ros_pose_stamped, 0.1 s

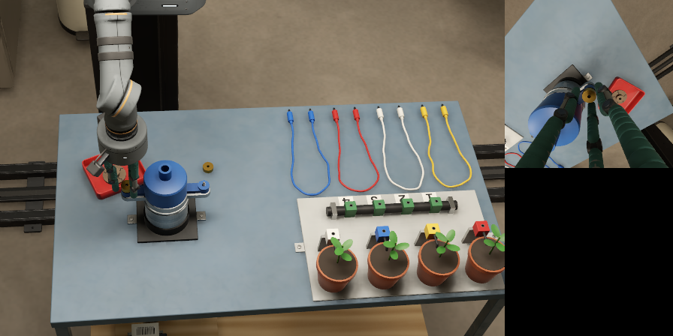R 631 4 148, 0 0 -100, 9 -100 0, 35. Camera 1650 99 1634, -58 10 -81, 7 99 7
pose: {position: {x: 0.6307, y: 0.0037, z: 0.1480}, orientation: {x: 0.999, y: 0.044, z: 0.001, w: 0.001}}
gripper: {position: 0.0345}

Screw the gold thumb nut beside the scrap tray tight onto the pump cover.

pose: {position: {x: 0.6305, y: 0.0038, z: 0.1481}, orientation: {x: 0.970, y: 0.241, z: 0.001, w: 0.001}}
